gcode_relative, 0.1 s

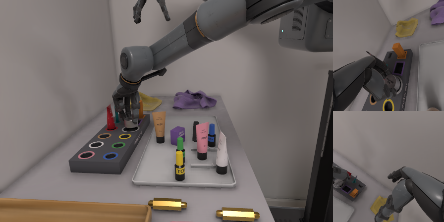R 603 -70 1176, 0 0 -100, 100 0 0, 96, tips 17 -13 122, 29 106 123, 6 107 125, -18 107 121. L 654 144 855, -2 1 -100, -70 71 3, 37, tips 17 -19 124, 26 -73 124, 6 -72 124, -14 -42 56. Camera 428 842 1108, 14 -94 -31, -99 -13 -4

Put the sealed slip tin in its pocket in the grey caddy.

T2 G91 G1 X0.5 Y-0.1 Z-1.7 A0.0 B0.0 C0.0 S22.6
